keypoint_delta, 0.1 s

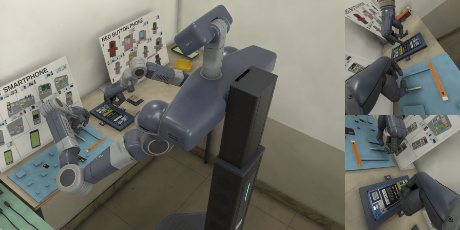R -226 1030 1265, 0 100 0, -100 0 -3, 0, tips 21 44 80, 18 47 124, 6 44 74, -10 40 66, -22 39 60. L -339 1033 1128, 3 100 7, -40 8 -91, 4, tips 18 -33 106, 18 -60 107, 6 -44 74, -10 -40 66, -21 -39 59. Base. Camera 1078, 2 64 77, 100 -4 0

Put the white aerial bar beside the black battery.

R500500500t500500500i500499500m500500500r500500500l500500500 L487508488498500500509499504t500500500i500500500m499500500r500500500l500500500 B500500500
